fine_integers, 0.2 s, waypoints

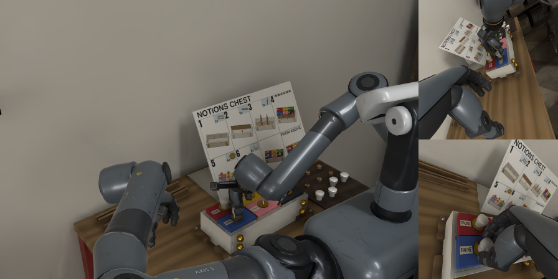R 497 1 118, 0 0 -100, 88 -48 0, 25, tips 17 26 124, 25 67 125, 6 66 125, -13 41 57. L 438 260 209, 1 0 -100, -52 85 0, 66, tips 17 -6 124, 27 -88 125, 6 -88 125, -13 -40 67. Base. Camera -333 623 936, 73 -47 -50, -54 -84 0
49670,63,11783,-27049,-15956,-40,2465,1678,2551,12363,2532,6683,12457,560,6649,12474,-1343,4148,5661,43835,26046,20907,-8505,30185,-45,6553,1664,-565,12377,2729,-8776,12504,560,-8760,12453,-1311,-4029,6652,0,0,0

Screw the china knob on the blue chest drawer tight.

49603,-33,11812,-23002,-21390,-43,2781,1678,2387,12362,2526,6769,12459,560,6734,12473,-1350,4121,5656,43814,25967,20887,-8504,30180,-27,6579,1682,-574,12376,2779,-8845,12500,560,-8759,12455,-1317,-4028,6663,-5,0,-10
